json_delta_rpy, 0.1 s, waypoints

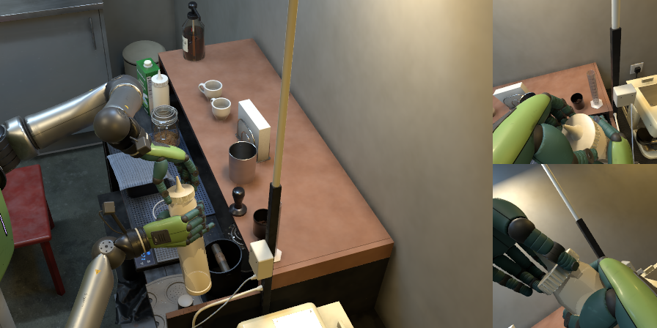R 570 116 1231, 39 91 -15, 88 -32 36, 16, tips 15 26 121, 20 63 122, 2 50 123, -12 56 120, -29 92 108. L 540 98 1288, 21 -27 -94, -76 -65 2, 51, tips 27 -14 124, 19 -83 125, 0 -78 125, -12 -68 120, -28 -83 110. Camera 756 -840 2243, -5 74 -67, 99 10 3

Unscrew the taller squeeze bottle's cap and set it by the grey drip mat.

{"right": {"position": {"x": -4.1, "y": 4.9, "z": -0.2}, "rotation": {"roll": -0.7, "pitch": -1.0, "yaw": -0.4}, "grip": 0.00, "thumb": {"thumb_x": 3.2, "thumb_y": 43.5, "thumb_z": -19.6}, "index": {"index_x": 0.9, "index_y": -16.0, "index_z": -4.5}, "middle": {"middle_x": 3.4, "middle_y": -11.7, "middle_z": -6.2}, "ring": {"ring_x": 0.4, "ring_y": -1.3, "ring_z": -0.5}, "little": {"little_x": 0.2, "little_y": 0.5, "little_z": 0.2}}, "left": {"position": {"x": 2.0, "y": 0.0, "z": 2.0}, "rotation": {"roll": -2.1, "pitch": 3.3, "yaw": 10.4}, "grip": 0.37, "thumb": {"thumb_x": -3.0, "thumb_y": -58.0, "thumb_z": -28.0}, "index": {"index_x": 1.1, "index_y": 40.7, "index_z": -11.9}, "middle": {"middle_x": 5.3, "middle_y": 18.8, "middle_z": -5.7}, "ring": {"ring_x": -0.3, "ring_y": 0.2, "ring_z": 0.6}, "little": {"little_x": 0.1, "little_y": -0.9, "little_z": 0.0}}}
